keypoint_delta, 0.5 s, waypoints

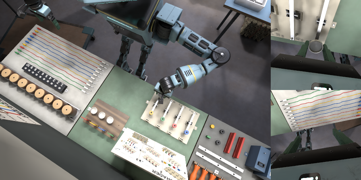R -492 726 636, 0 100 0, -88 0 48, 110. L 171 1019 295, 0 100 0, -87 0 50, 47. Base. Camera 1107, 0 95 31, 100 0 0

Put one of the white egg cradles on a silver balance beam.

R500500500500500500500500500 L499500501491501504514499492 B500500500
